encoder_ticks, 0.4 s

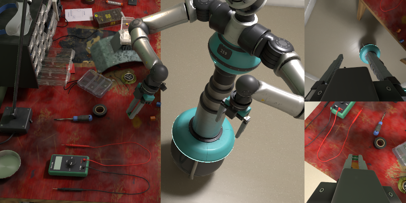R joints 67 35 -77 107 43 -93 85, 484 -116 101, 46 -15 -87, -31 -95 0, 19. L joints 99 65 -80 120 103 -104 56, 331 230 246, 0 -1 -100, 0 -100 1, 80. Torso joints 194. Camera 1071 483 1274, -47 -39 -79, -72 69 8
2816,2445,1176,3265,2542,988,3019,19,3171,2790,1143,3410,3217,868,2690,80,194

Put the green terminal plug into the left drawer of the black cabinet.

2836,2566,1222,3236,2590,1015,2959,1,3173,2789,1143,3410,3218,867,2691,80,194
